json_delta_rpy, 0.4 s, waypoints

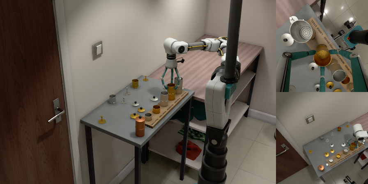R 426 -293 106, -6 1 -100, -33 94 3, 48, tips 0 -29 198, 27 16 199, -26 17 199. Base. Camera -366 1523 1223, 43 -75 -51, -87 -50 0

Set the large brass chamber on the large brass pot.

{"arm": {"position": {"x": -3.6, "y": 0.5, "z": -8.4}, "rotation": {"roll": 0.0, "pitch": -3.1, "yaw": -0.1}, "grip": 0.19, "thumb": {"thumb_x": 0.0, "thumb_y": 27.0, "thumb_z": -8.0}, "index": {"index_x": -37.6, "index_y": -23.6, "index_z": -15.0}, "middle": {"middle_x": 36.6, "middle_y": -21.6, "middle_z": -14.9}}, "base": {"forward": 0.1, "left": 0.1, "turn_left": 0.0}}
